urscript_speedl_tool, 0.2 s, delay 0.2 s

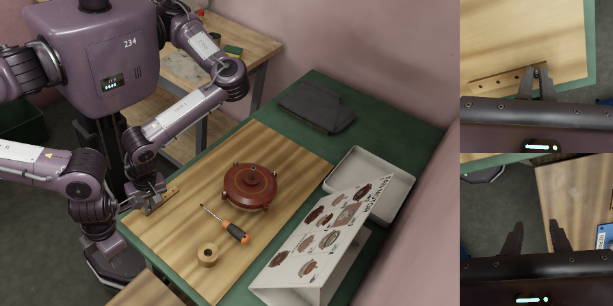R -219 751 367, 0 100 0, 70 0 -71, 39. L -182 884 597, 0 100 0, -88 0 -48, 9. Base. Camera 924, 6 72 69, 100 -8 0

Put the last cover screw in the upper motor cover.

speedl(in_tool([0.000, 0.000, 0.000, 0.00, 0.00, 0.00]), a=5) # right
rq_move(165) # right
speedl(in_tool([0.025, -0.048, -0.099, 0.00, 0.00, 0.00]), a=5) # left
rq_move(254) # left
set_base([0.000, 0.000, 0.00])
